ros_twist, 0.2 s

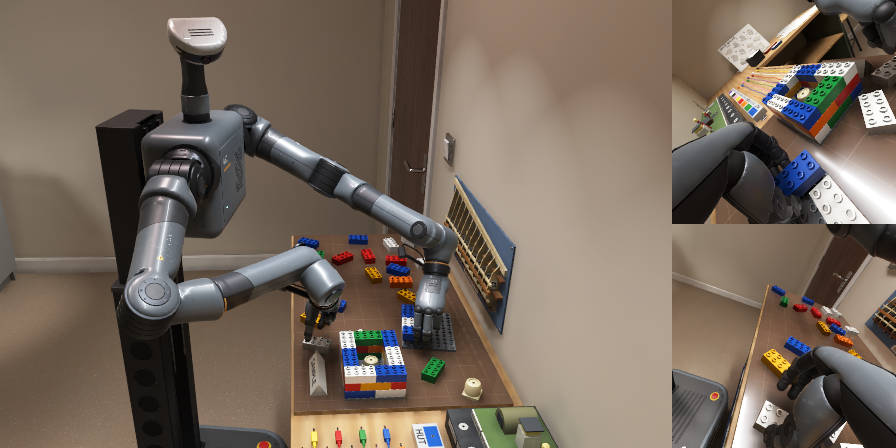R 342 -161 63, -21 4 -98, 20 98 -1, 42, tips 17 17 124, 26 76 124, 6 76 125, -13 40 67. L 600 -134 56, 0 -1 -100, 14 99 -1, 28, tips 17 -23 124, 25 -69 125, 6 -67 124, -13 -42 58. Base. Camera 477 -1283 825, -7 91 -40, 100 8 2

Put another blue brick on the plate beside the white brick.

right_twist: {linear: {x: 0.000, y: 0.000, z: 0.000}, angular: {x: 0.00, y: 0.00, z: 0.00}}
right_gripper: {position: 0.042}
right_thumb: {thumb_x: 0.000, thumb_y: 0.000, thumb_z: 0.000}
right_index: {index_x: 0.000, index_y: 0.000, index_z: 0.000}
right_middle: {middle_x: 0.000, middle_y: 0.000, middle_z: 0.000}
right_ring: {ring_x: 0.000, ring_y: 0.000, ring_z: 0.000}
left_twist: {linear: {x: -0.001, y: 0.001, z: -0.049}, angular: {x: 0.00, y: 0.00, z: 0.00}}
left_gripper: {position: 0.013}
left_thumb: {thumb_x: 0.000, thumb_y: 0.000, thumb_z: 0.000}
left_index: {index_x: 0.000, index_y: 0.000, index_z: 0.000}
left_middle: {middle_x: 0.000, middle_y: 0.000, middle_z: 0.000}
left_ring: {ring_x: 0.000, ring_y: 0.000, ring_z: 0.000}
cmd_vel: {linear: {x: 0.000, y: 0.000}, angular: {z: 0.00}}
